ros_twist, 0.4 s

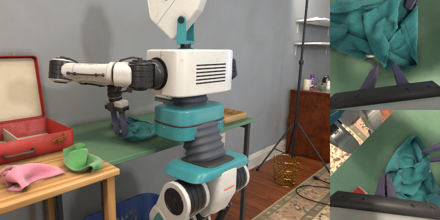R 322 -102 43, 5 20 -98, 80 58 16, 3. L 410 98 25, 1 -14 -99, -99 -11 1, 46. Base. Camera -757 835 421, 74 -65 -20, -66 -75 0

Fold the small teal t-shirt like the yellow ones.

right_twist: {linear: {x: 0.000, y: 0.000, z: 0.000}, angular: {x: 0.00, y: 0.00, z: 0.00}}
right_gripper: {position: 0.006}
left_twist: {linear: {x: 0.000, y: -0.003, z: -0.016}, angular: {x: 0.00, y: 0.00, z: 0.00}}
left_gripper: {position: 0.043}
cmd_vel: {linear: {x: 0.000, y: 0.000}, angular: {z: 0.000}}
